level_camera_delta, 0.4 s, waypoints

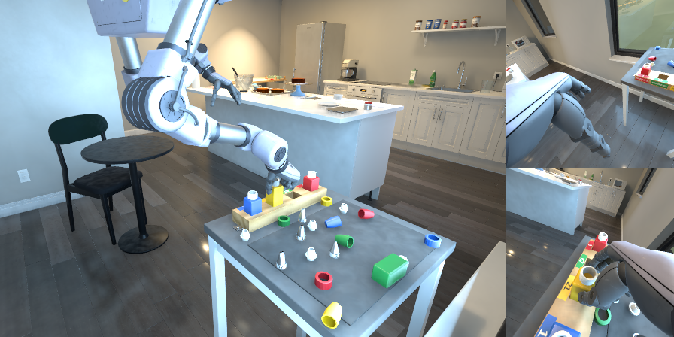R 76 401 849, -22 93 29, 78 -1 63, 36, tips 15 20 124, 23 72 126, 5 72 125, -12 43 55, -28 40 51. L -117 201 1298, 9 95 -31, -98 3 -19, 96, tips 15 12 123, 26 -105 124, 5 -106 125, -16 -106 122, -40 -102 103. Base. Camera 1347, 0 37 93, 100 -1 0

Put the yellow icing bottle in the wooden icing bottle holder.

R500520500501500501485t502521495i499489498m500489497r500500500l500499500 L501501501500498500500 B500500500
